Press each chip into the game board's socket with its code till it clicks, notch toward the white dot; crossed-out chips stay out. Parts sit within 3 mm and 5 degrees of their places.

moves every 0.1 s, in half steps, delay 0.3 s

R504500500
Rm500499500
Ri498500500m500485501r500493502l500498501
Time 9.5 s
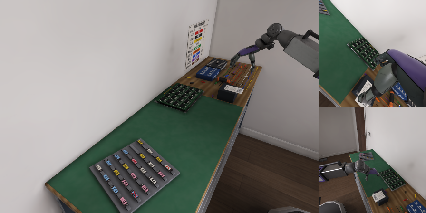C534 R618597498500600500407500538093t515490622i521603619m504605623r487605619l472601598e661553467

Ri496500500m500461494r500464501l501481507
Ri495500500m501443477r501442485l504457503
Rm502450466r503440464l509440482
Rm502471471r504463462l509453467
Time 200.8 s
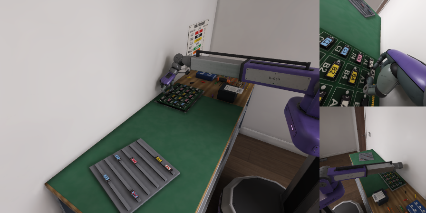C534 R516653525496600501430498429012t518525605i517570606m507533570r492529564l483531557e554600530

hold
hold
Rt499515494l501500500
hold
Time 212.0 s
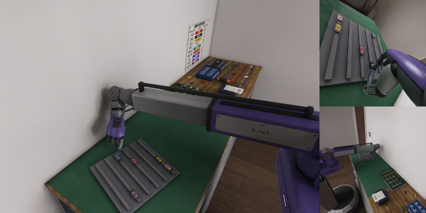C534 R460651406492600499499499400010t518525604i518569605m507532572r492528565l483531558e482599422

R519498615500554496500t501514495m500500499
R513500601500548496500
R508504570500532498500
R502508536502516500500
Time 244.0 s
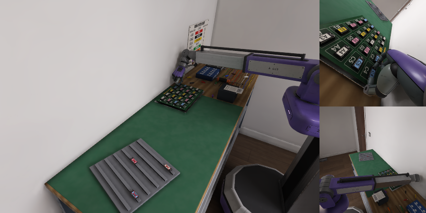C534 R540658564497600500446498416011t517525604i518569603m507533570r492529564l483531556e571605572

R517462490r500500499l501500500
R528450483t499497501i499504501m500500505r500500503l500500504
R536436480i499504502m500501510r500499505l500500505
R538430478t499497501i499504502m500502511r499502509l500501509
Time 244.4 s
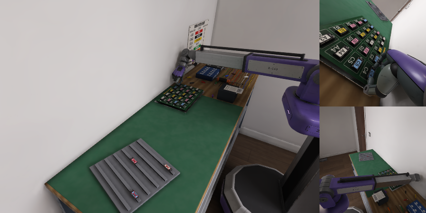C534 R541656563497600500446499416012t517524604i518569603m507533570r492529565l483531557e573602570

R536432478t500495502i499506501m500503510r499502507l500500505
R530442481t499492504i498509505m499502507r499501504l500500503
R525454485t499490508i499511509m499502505r500501503l500501502
R515472490t499489512i499511513r500501503l500502504
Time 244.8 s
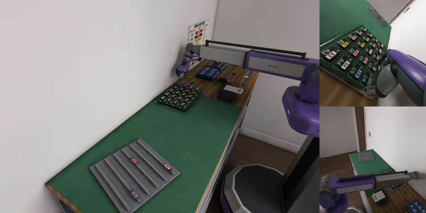C534 R548643559497600500445499416018t516521605i517574605m507534580r492529572l482531564e579590566

Rt499489512i500507512r500501503l500501505
R502496500t499490508i500507507
Rt502490504i500509501
Rt502489501i500511497
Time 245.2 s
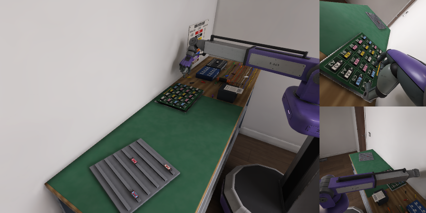C534 R552635556497600500445499416038t515509616i515588617m506536586r492531577l482532567e582585563

Rt502489500i500510497l500500501
Rt499493500
hold
hold
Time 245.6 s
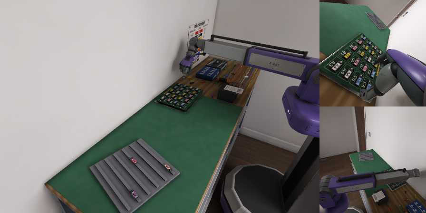C534 R552635557497600500445499416057t517495622i515599620m506536586r491531578l482532570e582585564

hold
hold
hold
hold
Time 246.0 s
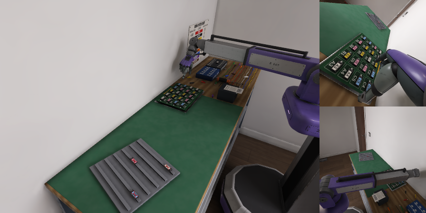C534 R552635557497600500445499416065t515490622i515603619m506536586r491531578l482532570e582585564

hold
hold
hold
hold
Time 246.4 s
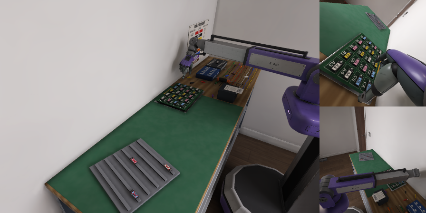C534 R552635557497600500445499416065t515490622i515603619m506536586r491531578l482532570e582585564

hold
hold
hold
hold
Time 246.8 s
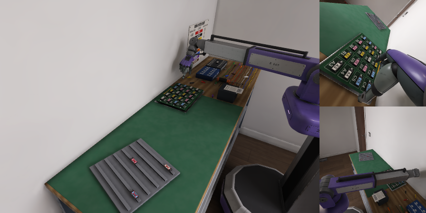C534 R552635557497600500445499416065t515490622i515603619m506536586r491531578l482532570e582585564

done
